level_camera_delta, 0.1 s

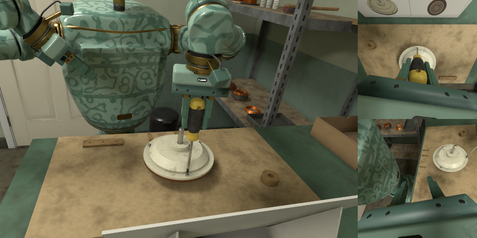R -220 217 611, 58 71 39, 56 0 -83, 50. L 58 258 458, 0 100 1, -100 0 -1, 33. Base. Camera 471, 4 48 87, 100 -9 0

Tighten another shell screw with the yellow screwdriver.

R500500500 L500500500500443500490 B500500500
